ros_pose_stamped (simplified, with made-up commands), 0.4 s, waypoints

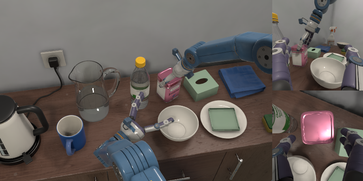R 717 -275 134, 41 -2 -91, -5 -100 0, 108, tips 0 -63 146, 12 62 147, -12 63 148. L 621 -85 182, 8 -97 21, -100 -8 0, 126, tips 0 75 145, 12 -74 147, -12 -74 147. Camera 150 376 1074, 50 -40 -77, -62 -78 0
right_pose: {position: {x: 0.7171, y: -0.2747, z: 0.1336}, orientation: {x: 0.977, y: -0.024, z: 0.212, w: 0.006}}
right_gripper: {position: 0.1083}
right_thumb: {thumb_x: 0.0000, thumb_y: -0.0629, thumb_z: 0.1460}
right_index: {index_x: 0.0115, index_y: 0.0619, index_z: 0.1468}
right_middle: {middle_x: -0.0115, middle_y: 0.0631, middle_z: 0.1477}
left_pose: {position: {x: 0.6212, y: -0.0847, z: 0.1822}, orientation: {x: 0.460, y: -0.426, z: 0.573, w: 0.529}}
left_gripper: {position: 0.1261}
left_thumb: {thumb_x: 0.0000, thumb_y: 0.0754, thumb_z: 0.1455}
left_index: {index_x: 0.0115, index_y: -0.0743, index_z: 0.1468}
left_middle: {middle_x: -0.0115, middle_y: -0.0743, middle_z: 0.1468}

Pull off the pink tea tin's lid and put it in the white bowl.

right_pose: {position: {x: 0.7354, y: -0.2754, z: 0.0942}, orientation: {x: 0.977, y: -0.024, z: 0.214, w: 0.006}}
right_gripper: {position: 0.0986}
right_thumb: {thumb_x: 0.0000, thumb_y: -0.0573, thumb_z: 0.1466}
right_index: {index_x: 0.0115, index_y: 0.0556, index_z: 0.1469}
right_middle: {middle_x: -0.0115, middle_y: 0.0581, middle_z: 0.1468}
left_pose: {position: {x: 0.6220, y: -0.0848, z: 0.1821}, orientation: {x: 0.464, y: -0.430, z: 0.568, w: 0.527}}
left_thumb: {thumb_x: 0.0000, thumb_y: 0.0753, thumb_z: 0.1455}
left_index: {index_x: 0.0115, index_y: -0.0749, index_z: 0.1461}
left_middle: {middle_x: -0.0115, middle_y: -0.0748, middle_z: 0.1461}
